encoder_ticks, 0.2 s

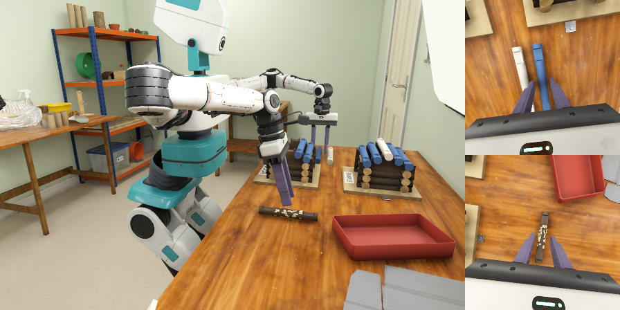R joints 126 64 -125 128 -92 72 -117, 418 -271 59, 26 0 -97, -3 -100 -1, 40. L joints 106 53 -111 93 100 -82 -54, 492 308 30, 0 0 -100, -100 3 0, 40. Torso joints 214. Base. Camera 489 -1011 404, -28 92 -29, 96 28 -2
3484,2772,629,3500,1002,2870,718,40,3260,2647,783,3111,3182,1120,1437,40,214,0,0,2048

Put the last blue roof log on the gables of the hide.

3484,2772,629,3500,1002,2870,718,40,3251,2649,782,3113,3175,1129,1439,40,214,0,0,2048
